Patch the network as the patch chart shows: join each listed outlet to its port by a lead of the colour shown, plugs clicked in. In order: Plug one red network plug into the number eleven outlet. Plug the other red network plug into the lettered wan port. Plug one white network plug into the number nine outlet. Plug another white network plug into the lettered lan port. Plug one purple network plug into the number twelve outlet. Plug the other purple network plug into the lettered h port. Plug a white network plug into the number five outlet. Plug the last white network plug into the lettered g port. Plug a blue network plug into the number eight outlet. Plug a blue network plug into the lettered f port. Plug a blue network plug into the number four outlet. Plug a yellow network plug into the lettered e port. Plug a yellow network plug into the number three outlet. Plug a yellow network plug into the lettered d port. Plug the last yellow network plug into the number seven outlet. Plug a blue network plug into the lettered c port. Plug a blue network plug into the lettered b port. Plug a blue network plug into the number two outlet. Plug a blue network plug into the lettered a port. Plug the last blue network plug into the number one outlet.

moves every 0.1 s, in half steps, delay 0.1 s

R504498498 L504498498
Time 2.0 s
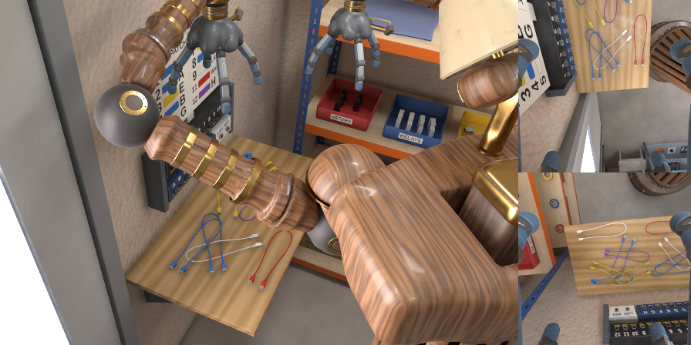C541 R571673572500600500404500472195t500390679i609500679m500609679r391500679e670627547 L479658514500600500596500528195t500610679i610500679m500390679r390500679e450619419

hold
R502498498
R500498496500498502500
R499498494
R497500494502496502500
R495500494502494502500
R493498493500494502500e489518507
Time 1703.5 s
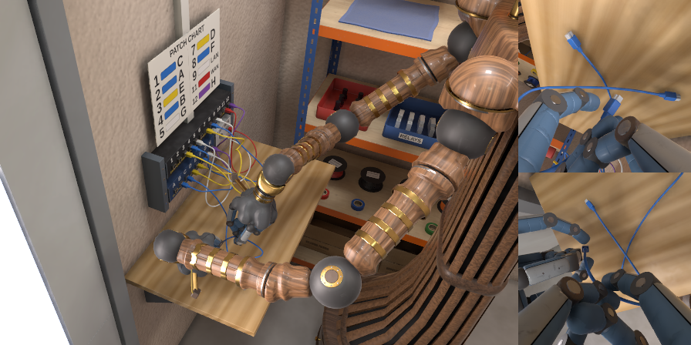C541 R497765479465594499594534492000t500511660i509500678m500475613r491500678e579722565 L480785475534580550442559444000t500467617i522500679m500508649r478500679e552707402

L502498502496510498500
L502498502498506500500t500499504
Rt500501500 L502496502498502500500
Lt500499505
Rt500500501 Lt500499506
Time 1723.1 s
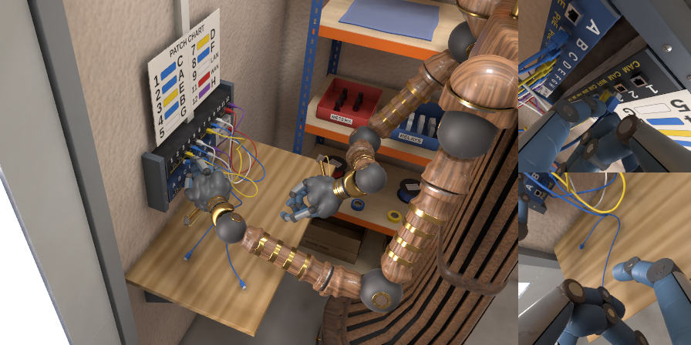C541 R534753499430567523561574471000t500518651i527500679m500476611r473500679e604746576 L462734522456502590410499456000t500467616i511500680m500508648r488500680e591752428

L498496502502508498500
L496496500503510494500
Rt500504497 L494496501503512492500
L496494502503512494500
Rt500504498 L496494500502508496500
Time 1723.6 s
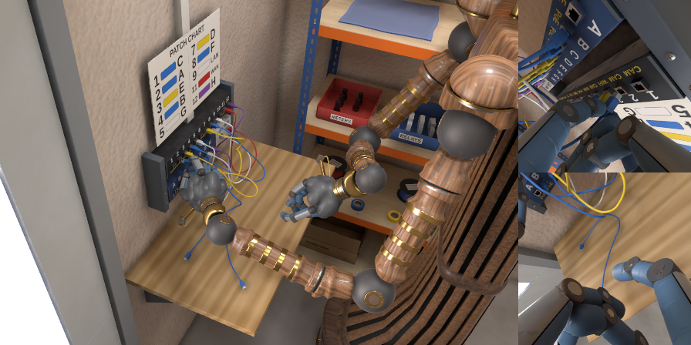C541 R534753499430567523561574471000t500518652i527500679m500476611r473500679e604746576 L461734523464502593407504464000t500467616i511500680m500508648r488500680e585748426

Rt500503498 L500498502500506498500
Rt500503498 L502496500500502500500
Rt500504497 L504498502
Rt500505494
Rt500505493
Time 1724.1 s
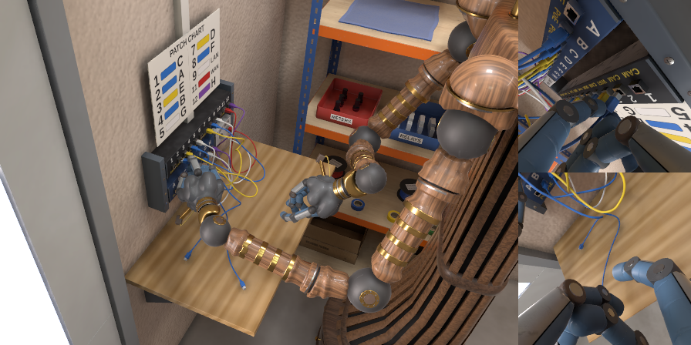C541 R534753499430567523561574471000t500517654i527500679m500477612r473500679e604746576 L460734523468502595406506468000t500467616i511500680m500508648r489500680e582746425

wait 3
L502498502
hold
Rt500504497 L502496502
Rt500504498
hold
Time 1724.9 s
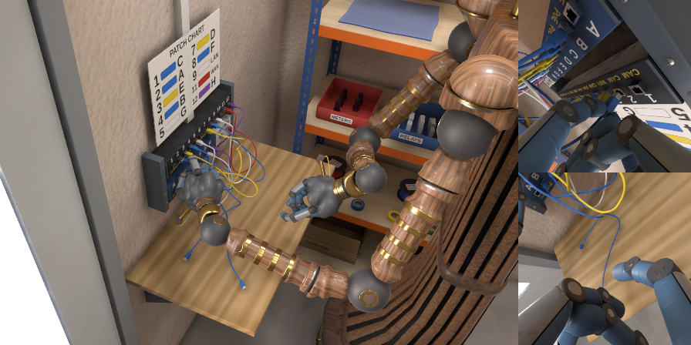C541 R534753499430567523561574471000t500518652i527500679m500476611r473500679e604746576 L460734523468502595406506468000t500467616i511500680m500508648r488500680e582746425

Rt500503498
Rt500504497
Rt500505494
Rt500505493
hold
L502498502500498498500
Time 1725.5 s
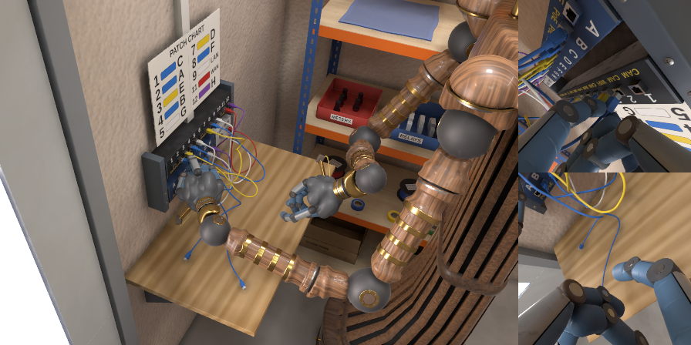C541 R534753499430567523561574471000t500518652i527500679m500477611r473500679e604746576 L460734523468502595406506468000t500467616i511500680m500508648r489500680e581746425

L502498502500496496500
hold
Rt500504497
L502496502
Rt500503498
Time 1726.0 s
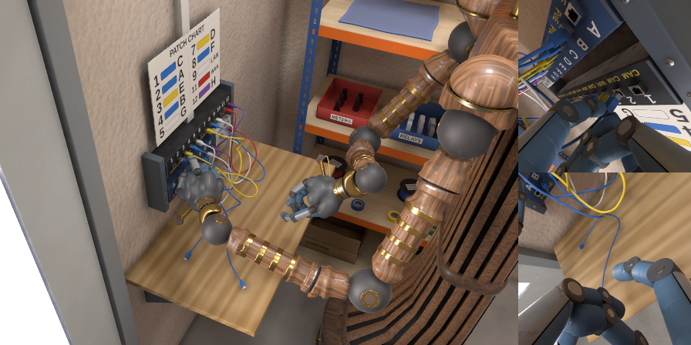C541 R534753499430567523561574471000t500518652i527500679m500476611r473500679e604746576 L460734523466502594406507466000t500467616i511500680m500508648r489499680e582747425

Rt500503498 L502496502
Rt500503498 L502498502500502502500
Rt500504497 L500498502502506504500
Rt500505493 L498500500502510504500
L498500498500512504500
